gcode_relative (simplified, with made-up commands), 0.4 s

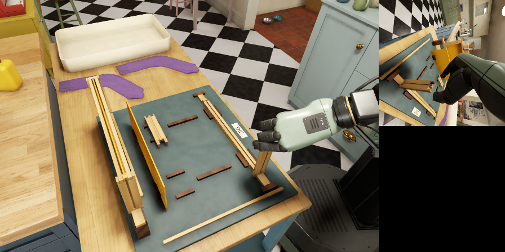R 560 181 183, 26 -57 -78, 92 39 3, 31, tips 19 21 149, 20 91 150, 8 52 90, -14 48 79. Base. Camera 775 577 658, -3 -68 -73, -100 4 1

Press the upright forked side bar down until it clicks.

G91 G1 X11.2 Y2.6 Z1.3 A14.0 B6.2 C0.8 S30.8
